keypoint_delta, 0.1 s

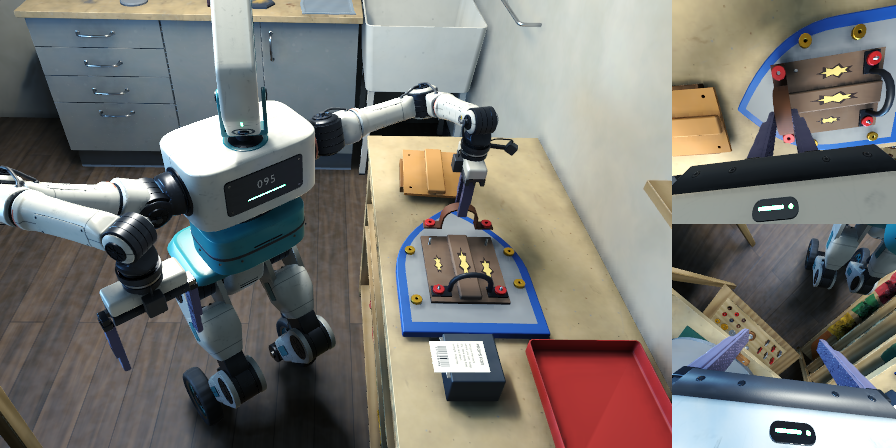R -295 825 600, 0 100 0, 79 0 61, 128. L 347 905 1095, 0 100 -1, 0 -1 -100, 28. Base. Camera 1829, 2 66 75, 100 -2 0

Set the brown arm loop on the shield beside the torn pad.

R500500500 L500510521500500528500500473 B500500500
